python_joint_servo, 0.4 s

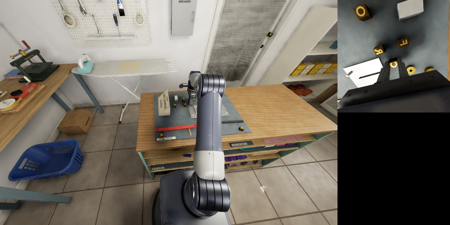R joints 9 60 49 0 71 -97, 661 -100 33, 0 0 -100, 100 -3 0, 23. Torso joints 512. Base. Head -6 49. Camera 20 144 655, 66 -7 -75, -11 -99 0
arm.servo_j([0.165, 1.043, 0.863, -0.001, 1.231, -1.701])
arm.gripper.move(0.023)
torso.move(0.512)
base.move(0.000, 0.000, 0.000)
head.move(-0.111, 0.849)

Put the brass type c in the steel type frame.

arm.servo_j([0.217, 0.917, 0.984, -0.002, 1.237, -1.765])
arm.gripper.move(0.011)
